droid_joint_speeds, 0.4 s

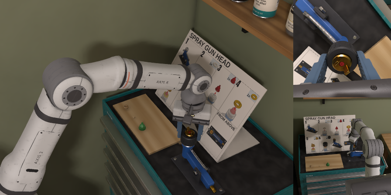R joints 16 25 87 0 68 128, 599 -155 131, 0 0 -100, -59 81 0, 51. Torso joints 503. Camera -67 -661 980, 52 56 -65, 73 -68 1

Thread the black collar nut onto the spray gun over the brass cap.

[0.00, 0.00, 0.00, 0.00, 0.00, 1.48, 0.40, 0.000]
